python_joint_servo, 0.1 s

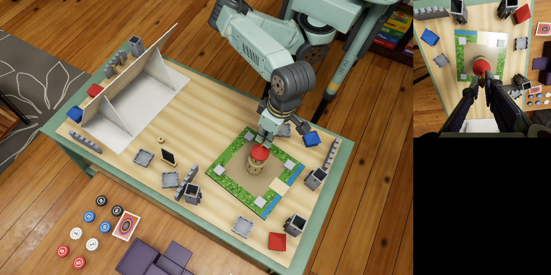R joints 44 119 -70 96 -60 105 -29, 668 91 245, 3 -4 -100, 100 0 3, 11. Torso joints 598. Base. Camera 1086 207 985, -38 -29 -88, -61 79 0
arm.servo_j([0.763, 2.083, -1.219, 1.680, -1.056, 1.838, -0.501])
arm.gripper.move(0.011)
torso.move(0.598)
base.move(0.000, 0.000, 0.000)

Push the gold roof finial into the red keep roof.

arm.servo_j([0.766, 2.075, -1.223, 1.693, -1.061, 1.829, -0.497])
arm.gripper.move(0.000)
